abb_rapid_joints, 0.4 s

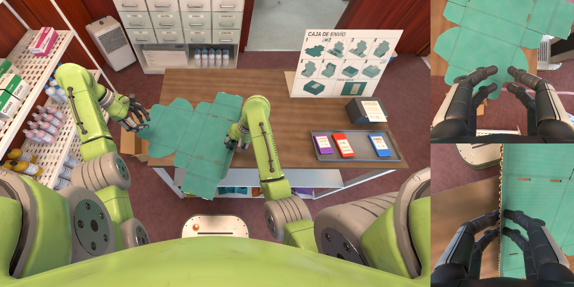R joints -12 -24 60 74 60 -135 -11, 439 -79 52, 3 17 -98, 23 96 17, 0, tips 19 -5 145, 18 8 146, -18 6 145, -18 -7 146. L joints 26 -7 82 29 87 -150 45, 494 287 134, 0 -44 -90, -100 -1 0, 16, tips 18 16 146, 18 -16 147, -18 -16 147, -18 16 147. Torso joints 731. Base. Head 0 63. Camera 96 1 738, 45 0 -89, 0 -100 0
T_ROB_R: MoveAbsJ [-12.0,-24.3,60.2,74.2,59.8,-134.6,-11.2], vmax, fine, tool0;
T_ROB_R: g_MoveTo 0.0;
T_ROB_R: Set_thumb [18.6,-5.0,145.4];
T_ROB_R: Set_index [18.4,7.8,145.7];
T_ROB_R: Set_middle [-18.4,6.0,145.4];
T_ROB_R: Set_ring [-18.4,-6.8,145.8];
T_ROB_L: MoveAbsJ [25.8,-6.7,82.0,28.6,87.3,-149.8,45.0], vmax, fine, tool0;
T_ROB_L: g_MoveTo 15.8;
T_ROB_L: Set_thumb [18.2,16.1,146.2];
T_ROB_L: Set_index [18.4,-15.7,146.6];
T_ROB_L: Set_middle [-18.4,-16.5,146.9];
T_ROB_L: Set_ring [-18.4,16.4,146.5];
Set_torso [731.2];
Set_base [0.0,0.0,0.0];
Set_head [0.0,62.9];

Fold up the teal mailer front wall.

T_ROB_R: MoveAbsJ [-9.0,-12.4,55.7,65.7,63.6,-139.0,-29.6], vmax, fine, tool0;
T_ROB_R: Set_thumb [18.4,15.0,133.3];
T_ROB_R: Set_index [18.4,-21.5,127.6];
T_ROB_R: Set_middle [-18.4,-23.1,126.7];
T_ROB_R: Set_ring [-18.4,22.2,127.8];
T_ROB_L: g_MoveTo 16.1;
T_ROB_L: Set_thumb [18.2,16.6,146.7];
T_ROB_L: Set_index [18.4,-15.6,146.6];
T_ROB_L: Set_middle [-18.4,-16.3,146.9];
T_ROB_L: Set_ring [-18.4,16.7,146.9];
Set_base [-0.2,0.0,0.0];
